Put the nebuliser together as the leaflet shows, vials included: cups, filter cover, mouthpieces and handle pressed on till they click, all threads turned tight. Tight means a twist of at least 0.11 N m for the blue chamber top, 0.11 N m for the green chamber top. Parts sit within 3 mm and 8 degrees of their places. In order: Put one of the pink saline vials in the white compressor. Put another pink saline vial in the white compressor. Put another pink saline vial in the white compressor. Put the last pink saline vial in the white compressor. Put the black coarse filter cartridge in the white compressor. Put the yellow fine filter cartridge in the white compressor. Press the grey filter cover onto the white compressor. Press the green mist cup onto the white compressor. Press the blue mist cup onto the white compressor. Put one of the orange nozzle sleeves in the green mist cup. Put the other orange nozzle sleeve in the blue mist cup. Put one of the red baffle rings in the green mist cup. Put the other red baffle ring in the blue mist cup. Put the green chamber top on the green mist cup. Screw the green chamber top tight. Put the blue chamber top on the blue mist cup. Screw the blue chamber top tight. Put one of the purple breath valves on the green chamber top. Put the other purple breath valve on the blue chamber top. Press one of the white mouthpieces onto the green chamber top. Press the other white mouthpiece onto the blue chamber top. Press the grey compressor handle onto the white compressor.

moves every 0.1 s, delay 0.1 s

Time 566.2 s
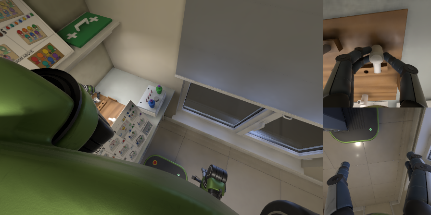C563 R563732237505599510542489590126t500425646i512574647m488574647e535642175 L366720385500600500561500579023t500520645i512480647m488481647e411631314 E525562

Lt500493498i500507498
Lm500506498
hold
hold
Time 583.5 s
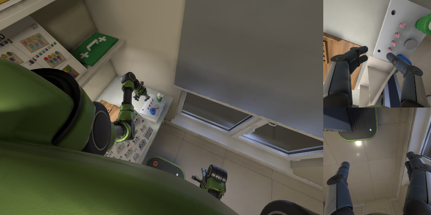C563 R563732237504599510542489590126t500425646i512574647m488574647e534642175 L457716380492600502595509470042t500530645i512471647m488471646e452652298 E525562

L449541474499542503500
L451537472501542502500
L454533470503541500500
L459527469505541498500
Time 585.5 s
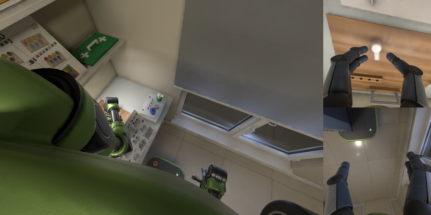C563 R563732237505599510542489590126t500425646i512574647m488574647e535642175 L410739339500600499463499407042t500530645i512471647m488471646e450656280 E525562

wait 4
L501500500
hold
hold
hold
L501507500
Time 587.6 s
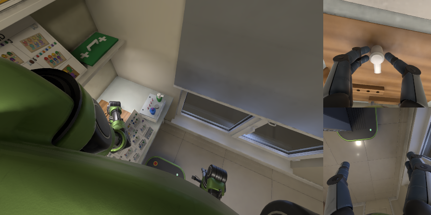C563 R563732237505599510542489590126t500425646i512574647m488574647e535642175 L411751339500600500463500407025t500522645i512480647m488479647e448655286 E525562

Lt500501500i500501499m500500501
Lt500497499i500503499m500502500
Lt500492499i500506499m500506499
Lt500492498i500506499
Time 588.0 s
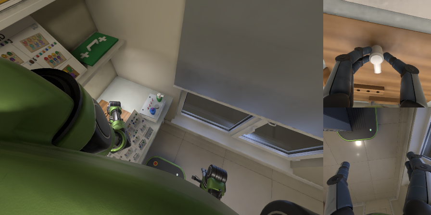C563 R563732237505599510542489590126t500425646i512574647m488574647e535642175 L411751339500600500463500407024t500521645i512481646m488479647e448655286 E525562

Lt500494498
Li500506498
hold
hold
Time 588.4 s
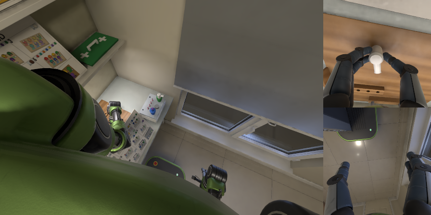C563 R563732237505599510542489590126t500425646i512574647m488574647e535642175 L411751339500600500463500407023t500520645i512481646m488480647e448655286 E525562

L500491500
L500481502500499499500
L502473509502493499500
L506471519505486498500
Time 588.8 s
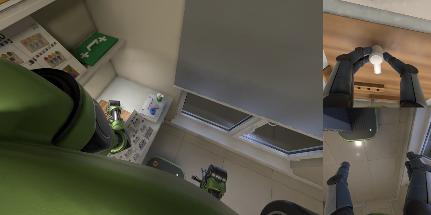C563 R563732237505599510542489590126t500425646i512574647m488574647e535642175 L411747340500600501465501407023t500520645i512481646m488480647e448655284 E525562

L510475531507477497500
L513480541509470496500
L516485545508464496500
L519488545507461498500
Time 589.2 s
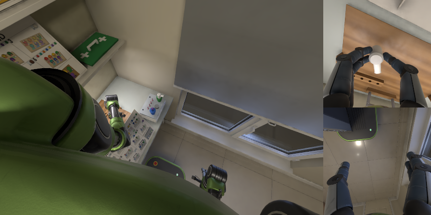C563 R563732237505599510542489590126t500425646i512574647m488574647e535642175 L415740352502599510494510401023t500520645i512481646m488480647e447654289 E525562

L523490540504460499500
L526490535502459501500
L530488529500459501500
L533487524499458501500
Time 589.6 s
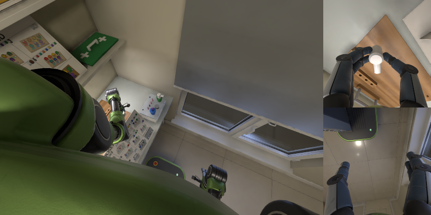C563 R563732237505599510542489590126t500425646i512574647m488574647e535642175 L422737364495599513538514408023t500520645i512481646m488480647e446652296 E525562

L538485518498458501500
L541483515497458500500
L545479512497458498500
L546475511499458496500
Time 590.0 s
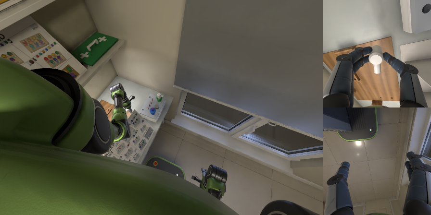C563 R563732237505599510542489590126t500425646i512574647m488574647e535642175 L435732370490599507575512435023t500520645i512481646m488480647e448652297 E525562

L547471508500458495500
L545467506501458495500
L542465504500459497500
L539465501499459498500
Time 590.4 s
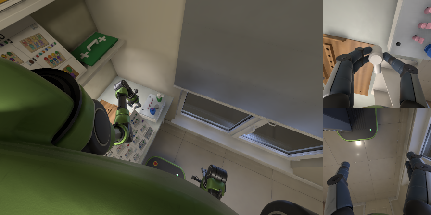C563 R563732237505599510542489590126t500425646i512574647m488574647e535642175 L449722373491600502597509476023t500520645i512481646m488480647e451654291 E525562

L535466498498458500500
L533467496498458501500
L533468493498458501500
L534469491499458501500
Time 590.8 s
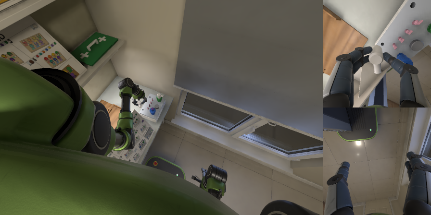C563 R563732237505599510542489590126t500425646i512574647m488574647e535642175 L460711372491599496597510521023t500520645i512481646m488480647e454655285 E525562

L535470488500458500500
L537472486502459499500
L537474484504462498500
L536478484505465497500
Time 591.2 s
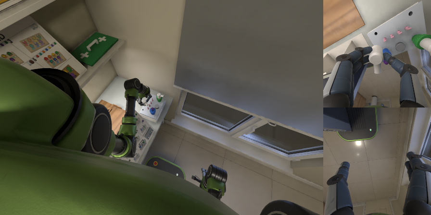C563 R563732237505599510542489590126t500425646i512574647m488574647e534642175 L472702368493600493578510562023t500520645i512481646m488480647e456656276 E525562

L532484484506470496500
L527492486506476495500
L520504489505483496500
L513514492504488497500
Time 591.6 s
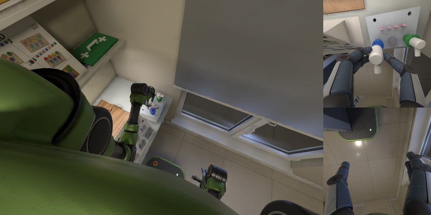C563 R563732237504599510542489590126t500425646i512574647m488574647e534642175 L481699364499600498557502582023t500520645i512481646m488480647e455657267 E525562

L507518495
L503518497
L501512498
L500507499
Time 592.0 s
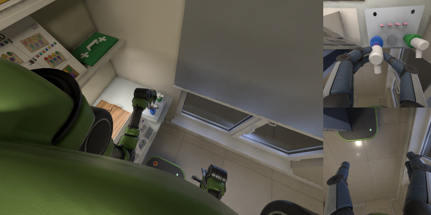C563 R563732237504599510542489590126t500425646i512574647m488574647e534642175 L483705363500600500552500586023t500520645i512481646m488480647e455657264 E525562

hold
hold
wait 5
L500500500500501499500
L500502500499503499500
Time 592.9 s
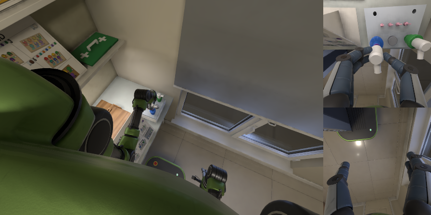C563 R563732237504599510542489590126t500425646i512574647m488574647e534642175 L483705363500600500552500586023t500520645i512481646m488480647e455657264 E525562

L499504501498504499500
L499505500
L500506500
L500507499500501500500
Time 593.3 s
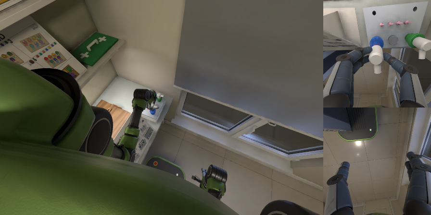C563 R563732237504599510542489590126t500425646i512574647m488574647e534642175 L483707363501600498555501584023t500520645i512481646m488480647e455657265 E525562

L500507499
L500507499
L500506500
L500506500
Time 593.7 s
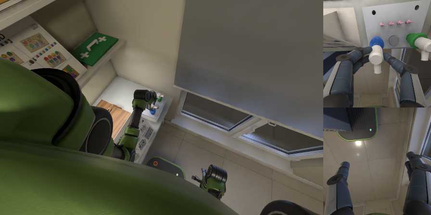C563 R563732237504599510542489590126t500425646i512574647m488574647e534642175 L483709363501600498555501583023t500520645i512481646m488480647e455657265 E525562

L500507500i500507498m500504499
L500507499
L500507499
L500505499
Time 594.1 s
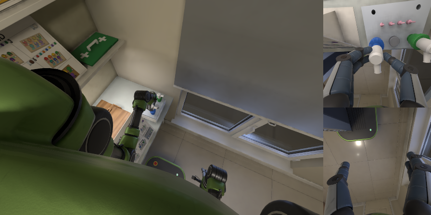C563 R563732237504599510542489590126t500425646i512574647m488574647e534642175 L483711363501600498555501583023t500520645i512481646m488480647e455657265 E525562

L500504499
L500503499
L500503500
hold
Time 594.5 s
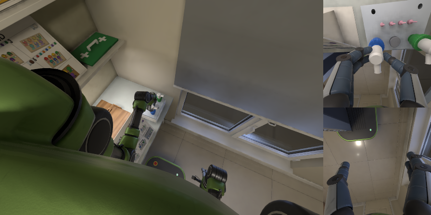C563 R563732237504599510542489590126t500425646i512574647m488574647e534642175 L483713363501600498555501583023t500520645i512481646m488480647e455657265 E525562

hold
hold
hold
Lt500492498i500508497m500506498
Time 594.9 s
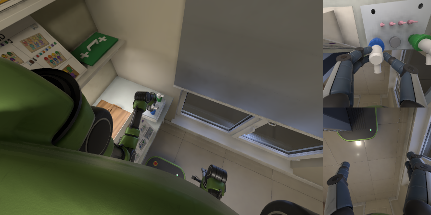C563 R563732237504599510542489590126t500425646i512574647m488574647e534642175 L483713363501600498555501583022t500520645i512482646m488480646e455657265 E525562

Lt500484494i500514494m500512496
Lt500476489i500521491m500518493
Lm500518493
hold
L500500499t500478490
L500502499
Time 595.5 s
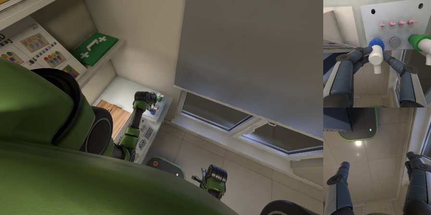C563 R563732237504599510542489590126t500425646i512574647m488574647e534642175 L483713363501600498555501583020t500519644i512482646m488480646e455657265 E525562

L500504499
L500506499
L500508499
L500509500
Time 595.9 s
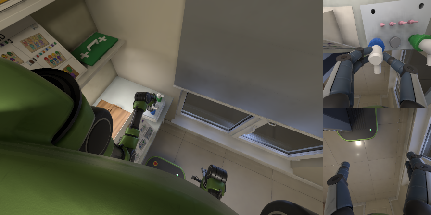C562 R563732237504599510542489590126t500425646i512574647m488574647e534642175 L483714363501600499555501583020t500519644i512482646m488480646e455657265 E525562

L500510500
L500510500
L500511499
L500512499
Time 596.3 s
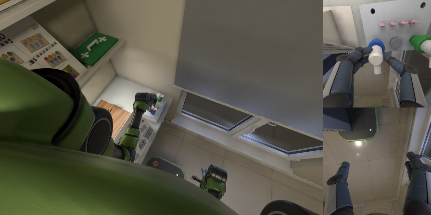C562 R563732238505599510542489590126t500425646i512574647m488574647e535642176 L483716364501600499555500583020t500518644i512482646m488480646e455657266 E525562

L500513499
L500514499
L500511499
L500511499
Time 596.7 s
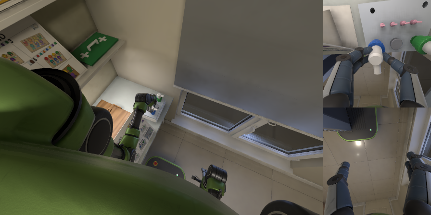C562 R563732238505599510542489590126t500425646i512574647m488574647e535642176 L483718364501600499555500583020t500518644i512482645m488480646e455657266 E525562

Lt500478490i500519493m500519493
hold
L500509499
L500507499
L500505498
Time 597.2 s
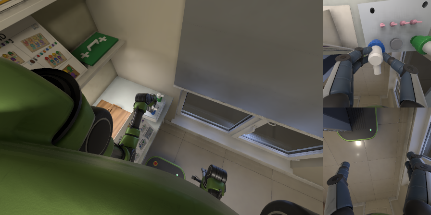C562 R563732238504599510542489590126t500425646i512574647m488574647e535642176 L483718364501600499555500583020t500518643i512481645m488480645e455657266 E525562

L500503498
L500502499
L500501499
hold
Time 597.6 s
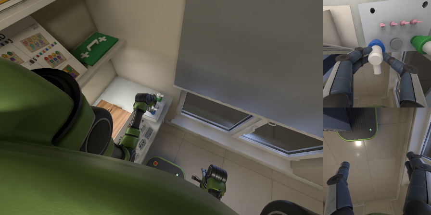C562 R563732237505599510542489590126t500425646i512574647m488574647e535642175 L483718363501600499555501583020t500518643i512481645m488480646e455657265 E525562

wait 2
L500499499
L500498499
hold
L500498499
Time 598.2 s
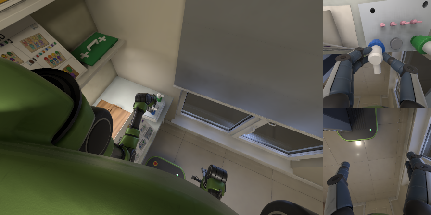C563 R563732237504599510542489590126t500425646i512574647m488574647e534642175 L483718363501600498555501583020t500518644i512481646m488480646e455657265 E525562

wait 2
L500499499t500489496i500510497m500510497
L500500499t500499500i500501500m500501500
Lt500501500i500499500m500499500
Lt500502500i500497500m500497500
Lt500502500i500497500m500497500
hold
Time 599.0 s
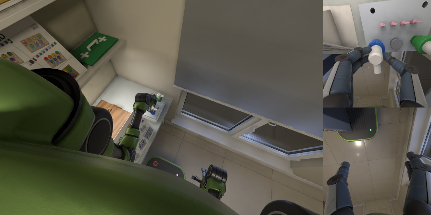C563 R563732237504599510542489590126t500425646i512574647m488574647e534642175 L483718363501600498555501583027t500521644i512478646m488477646e455657265 E525562

Lm500499500
hold
Lt500502500i500498500
Lt500504501m500499500
hold
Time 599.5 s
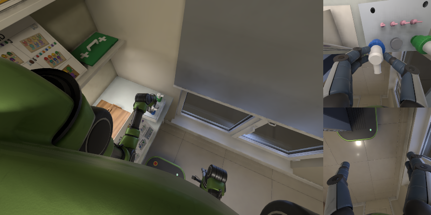C563 R563732237504599510542489590126t500425646i512574647m488574647e534642175 L483718363501600498555501583029t500522644i512476646m488476646e455657265 E525562

Lt500503501i500499500
L500495499
L500485500500501500500
L500473500498505500500t500501500m500499500
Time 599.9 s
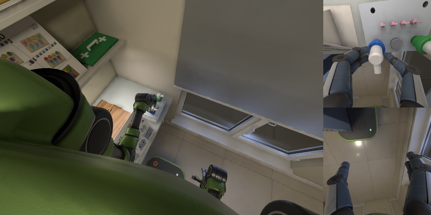C563 R563732237504599510542489590126t500425646i512574647m488574647e534642175 L483717363501600498555501583034t500526645i512475646m488475646e455657265 E525562

L500461502495512500500
L497458504493521501500
L491462506491530502500
L481471510492536504500t500498500i500501500m500501500
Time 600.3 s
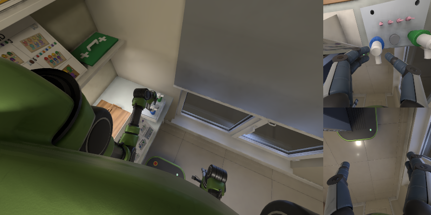C562 R563732237504599510542489590126t500425646i512574647m488574647e534642175 L482706364500600493567505574035t500527645i512475646m488474646e456657271 E525562

L468482514494540506500t500491498i500507499m500507499
L454495517496541509500t500498500i500501500m500501500
L441508518498541511500t500490497i500508498m500508498
L431518517499540513500t500502501i500499501m500500501
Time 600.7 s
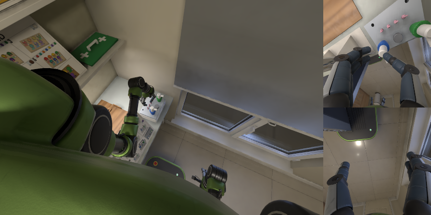C563 R563732237504599510542489590126t500425646i512574647m488574647e534642175 L471701368488599490591515539027t500522645i512478646m488478646e456656283 E525562

L425526514500539514500
L422531510501538514500
L421535505501537514500
L421537500500537514500m500499500
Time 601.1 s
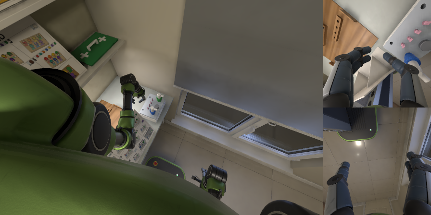C563 R563732237504599510542489590126t500425646i512574647m488574647e534642175 L447709373471596499596529498028t500523645i512478647m488478647e453655288 E525562

L422539494498538514500
L426539488497540513500
L431538483495541511500
L439536479494542509500
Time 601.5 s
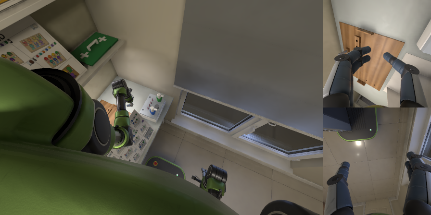C563 R563732237504599510542489590126t500425646i512574647m488574647e535642175 L422722372460591512581541459028t500523645i512478647m488477647e450654289 E525562

L446533476493543507500
L454531475492543504500
L461528475492543502500
L468525476492543499500
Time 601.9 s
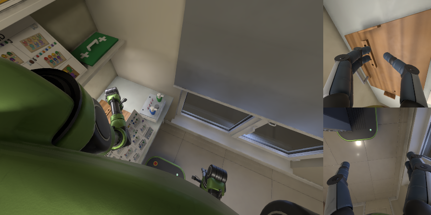C563 R563732237505599510542489590126t500425646i512574647m488574647e535642175 L405733366463590524550541424028t500523645i512478647m488477647e447654288 E525562

L474521477493543497500
L478517479494543495500
L482512481495543494500
L485507485496543493500
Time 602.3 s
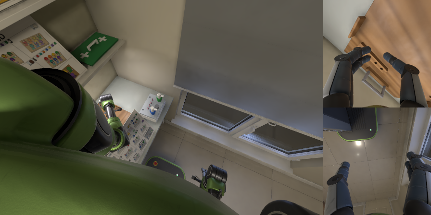C563 R563732237505599510542489590126t500425646i512574647m488574647e535642175 L396740359480593531510534406028t500523645i512478647m488477647e445654286 E525562

L487502489498543493500
L487497493500543493500
L486492496502543493500
L483488499504543495500
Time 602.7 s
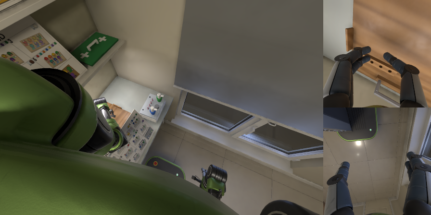C563 R563732237505599510542489590126t500425646i512574647m488574647e535642175 L392740356504594534469533411028t500523645i512478647m488477647e442654286 E525562

L481484500505543497500
L477482500505543500500
L474480500506542502500
L469479499506542506500
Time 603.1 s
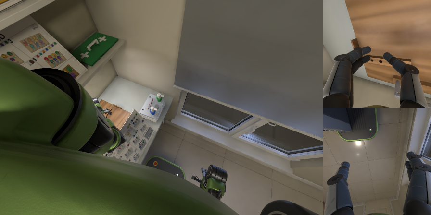C563 R563732237505599510542489590126t500425646i512574647m488574647e535642175 L386736356524592531433539437028t500523645i512478647m488477647e439653287 E525562

L464479498506541510500
L460480496505541514500
L456482493503539518500
L452484490501538522500
